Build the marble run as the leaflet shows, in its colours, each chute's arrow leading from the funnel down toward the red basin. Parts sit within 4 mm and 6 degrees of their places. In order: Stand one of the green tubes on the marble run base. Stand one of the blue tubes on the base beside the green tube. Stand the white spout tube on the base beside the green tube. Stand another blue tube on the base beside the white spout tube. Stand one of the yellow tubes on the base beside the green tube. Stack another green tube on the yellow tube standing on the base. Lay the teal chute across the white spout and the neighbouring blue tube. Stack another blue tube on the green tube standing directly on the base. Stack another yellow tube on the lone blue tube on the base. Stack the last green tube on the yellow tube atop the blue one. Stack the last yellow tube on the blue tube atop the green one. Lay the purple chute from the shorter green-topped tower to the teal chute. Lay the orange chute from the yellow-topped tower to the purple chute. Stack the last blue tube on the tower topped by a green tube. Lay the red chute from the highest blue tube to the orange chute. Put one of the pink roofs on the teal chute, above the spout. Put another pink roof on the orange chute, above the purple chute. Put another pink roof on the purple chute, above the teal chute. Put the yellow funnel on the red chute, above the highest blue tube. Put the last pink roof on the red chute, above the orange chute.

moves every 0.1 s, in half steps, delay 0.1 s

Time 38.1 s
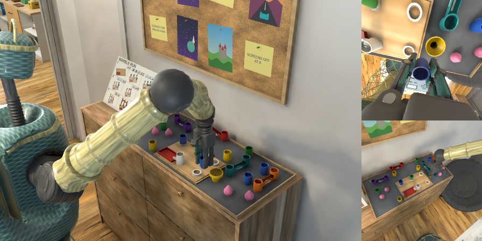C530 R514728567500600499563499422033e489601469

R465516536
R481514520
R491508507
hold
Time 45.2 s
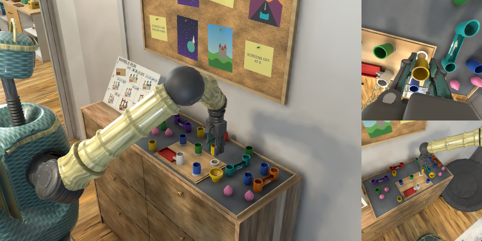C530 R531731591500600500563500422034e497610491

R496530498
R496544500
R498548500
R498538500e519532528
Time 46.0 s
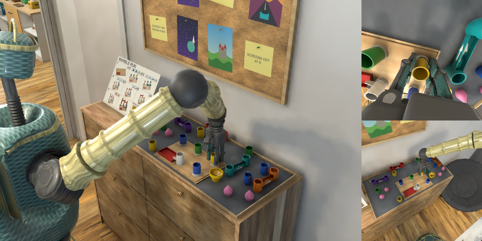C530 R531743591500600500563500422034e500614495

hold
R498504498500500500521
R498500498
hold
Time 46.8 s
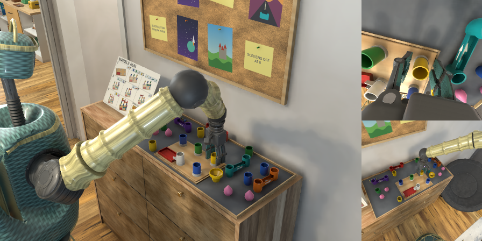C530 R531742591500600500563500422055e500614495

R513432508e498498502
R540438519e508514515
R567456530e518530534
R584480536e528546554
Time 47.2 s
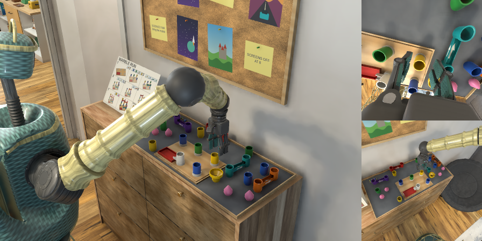C530 R535729593500600500563500422055e498611492

R592500541e532558566
R592514541e533568575
R588524541e533576579
R578532536e529576574
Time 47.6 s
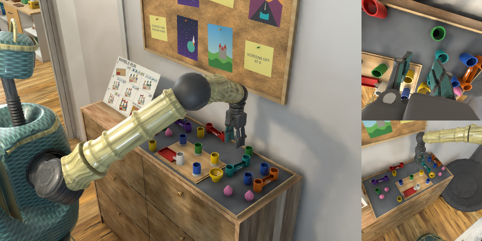C530 R555727602499600500563501422055e503620502

R565534528e524572567
R542530519e518558553
R519522508e512542538
R506512503e507530527
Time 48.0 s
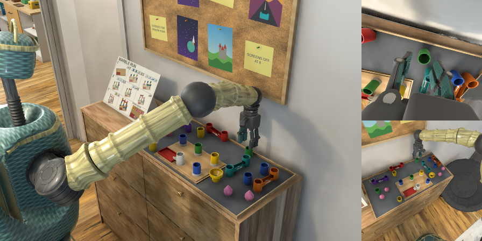C530 R570734609499600500562501422055e507632512

hold
hold
hold
hold
hold
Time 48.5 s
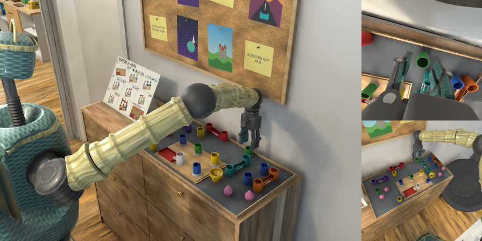C530 R571735609499600500562500422055e508633513

hold
R498512498
R500524498
R502540498
R502548498
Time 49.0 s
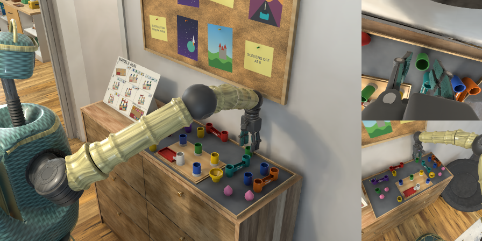C530 R572741609499600500562500422055e509635514

R498540498
R496522498500500498460
R496510498500500498460
R498504500500500500460
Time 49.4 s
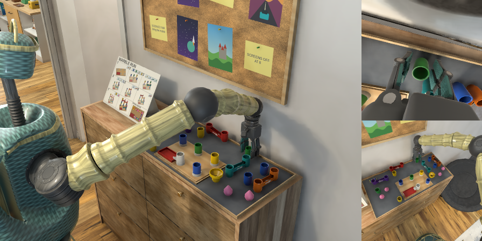C530 R572747609500600500563500422048e509637515

R498502500500500500461
hold
hold
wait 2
R496488498
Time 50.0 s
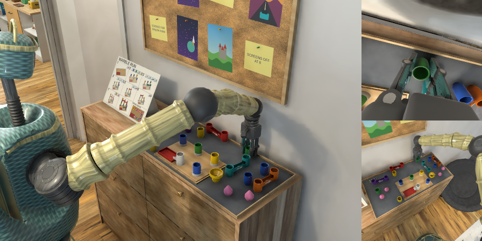C530 R572747609500600500563500422033e509638515

R493474495e503510508
R481448492e498492498
R467430486e489472489
R448424478e483456478
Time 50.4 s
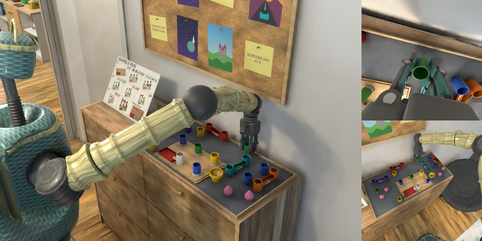C530 R569739608500600500563500422033e509634512

R431434470e481454472
R422442464e480454467
R416452462e480458467
R412462461e480462467
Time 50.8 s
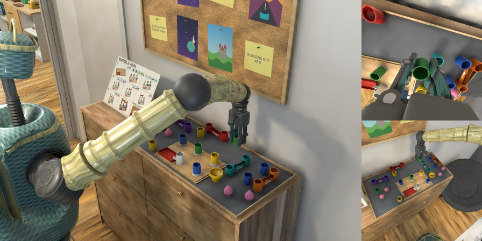C530 R552724600501600501563500422033e501617498

R412472461e480466469
R418484464e483474478
R429494467e488484486
R451504476e498498498
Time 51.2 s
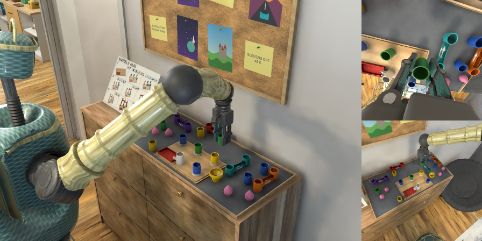C530 R536720593501600500563500422033e496609490

R471510486
hold
R496504500
hold
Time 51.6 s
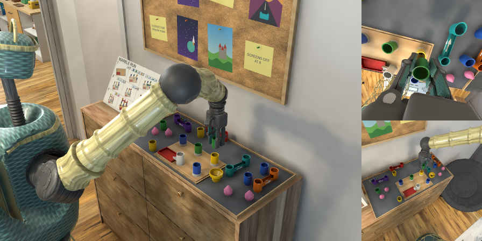C530 R531721591500600500563500422033e495607487

hold
hold
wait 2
R496514500
R494530499
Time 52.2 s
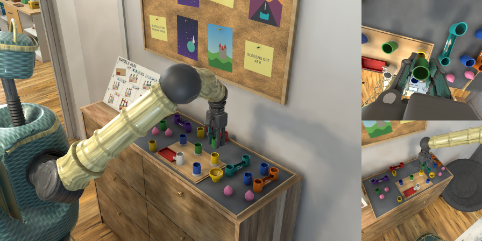C530 R531721591500600500563500422033e495607487

R494542499
R494546499
R494538497e521528527
R496524500
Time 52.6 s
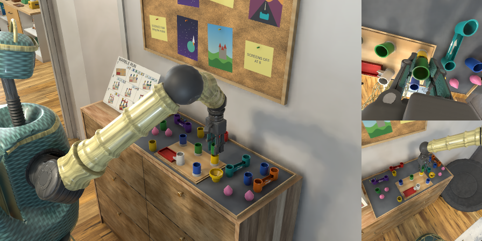C530 R530730591500600500563500422033e496609491

R498514498
R498512498
hold
hold
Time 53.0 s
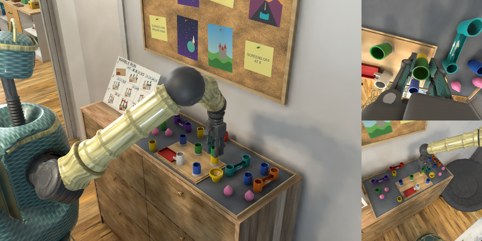C530 R530733591500600500563500422033e498610491

R498502500500500500519
R498500500
hold
R496496500
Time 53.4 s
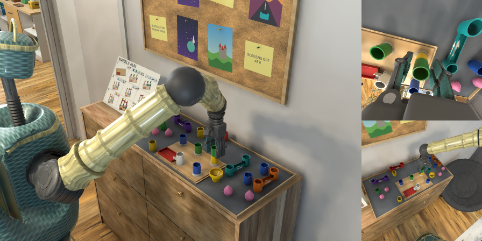C530 R530733591500600500563500422052e498611491

R496488500
R498474498
R498454498
R500438498500500500496e496496498
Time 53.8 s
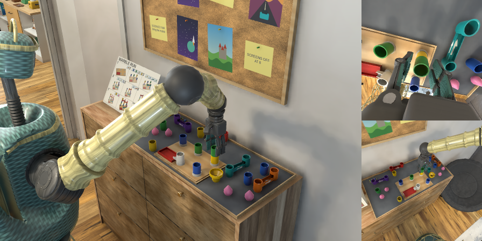C530 R530729591500600500563500422052e497609491

R515442494e502504496
R536462486e510514497
R559488477500498500500e524530501
R576512471500496500500e534544506
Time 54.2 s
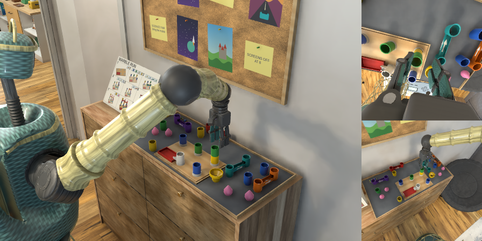C530 R536718589500600500563500422048e495607486

R580536471500496500500e539552513
R572552474498496500500e542556521
R549560482498496498500e535552526
R527560489
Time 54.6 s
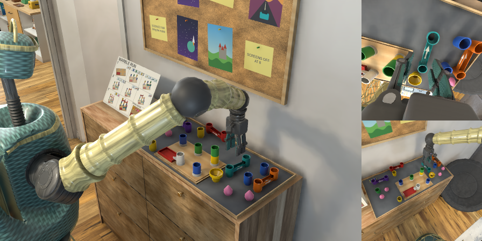C530 R553727583499600499565500424048e502616484

R509546495500498498500
R498526498
R496512500
R496504500
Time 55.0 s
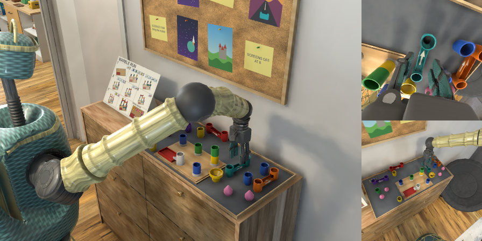C530 R556736582500600499566500425048e505621486

hold
hold
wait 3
R498512500
R498528498
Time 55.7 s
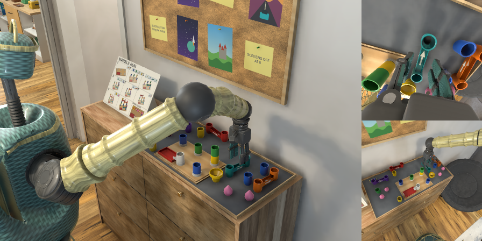C530 R555736582500600499566500425048e505621486

R498544498
R498552498e523538527
R498544498
R498526498502500500460
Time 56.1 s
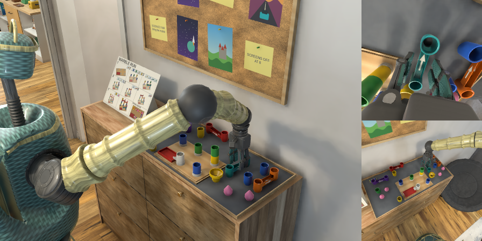C530 R555744582500600499566500425048e507624488

R498510500502500500460
R496502500500500498460
R496500500500500498478
R498502500500500500500
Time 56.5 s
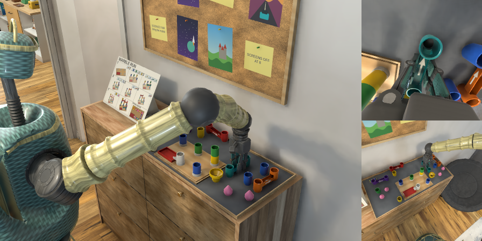C530 R556748582500600500566500425022e508626489

hold
hold
hold
R498488498
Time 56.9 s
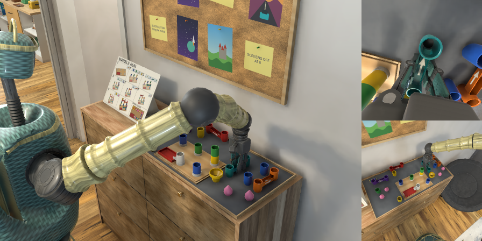C530 R556748582499600500566500425022e508626489

R496472498500498498500
R488450497500486500500
R480434496500472500500e495494487
R465422494500458500500e493490475
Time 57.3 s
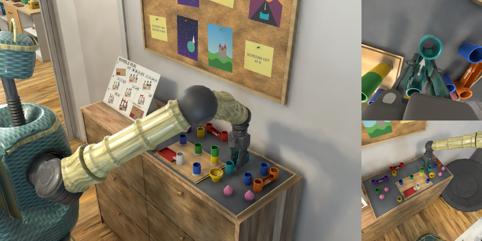C530 R554740582500600500572500430022e506623486

R447420490500444500500e492488467
R433424486498434500500e492488463
R424432483498430502500e494494463
R420444482498426502500e496500465
